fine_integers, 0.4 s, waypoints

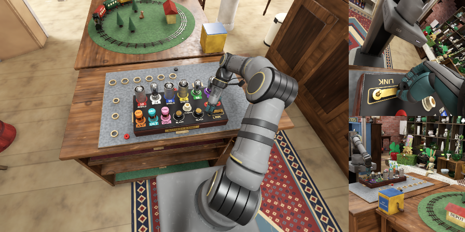R 435 -90 94, -4 -2 -100, -71 71 1, 19, tips 13 21 104, 17 52 105, 3 53 104. Base. Head -9 56. Camera 10 148 725, 55 -8 -83, -15 -99 0
43512,-9028,9449,11887,-28633,28,1869,1271,2132,10432,1725,5232,10484,292,5289,10424,0,0,0,-1502,9803

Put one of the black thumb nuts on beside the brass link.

43571,-8987,8991,7630,-30058,-44,400,1357,3241,10149,1783,4660,10337,326,4845,10236,4,9,1,-1497,9801
